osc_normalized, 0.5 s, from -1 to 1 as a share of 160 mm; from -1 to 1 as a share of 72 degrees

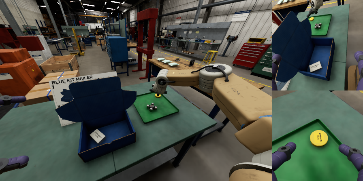R 598 -454 99, 60 -48 -64, -63 -78 0, 76, tips 0 -47 146, 0 46 147. L 301 137 368, 36 -77 -52, -93 -24 -28, 126, tips 0 75 146, 0 -74 147. Base. Head -24 33. Camera 103 -35 526, 76 -34 -55, -40 -92 0

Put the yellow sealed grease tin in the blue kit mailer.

[0.005, -0.007, -0.013, -0.005, -0.003, -0.012, -0.22, 0.000, 0.000, 0.000, 0.000, 0.000, 0.000, -0.007, -0.001, 0.002, 0.000, 0.000, 0.000, -1.00, 0.000, 0.000, 0.000, 0.000, 0.000, 0.000, 0.000, 0.000, 0.000, 0.000, 0.000]
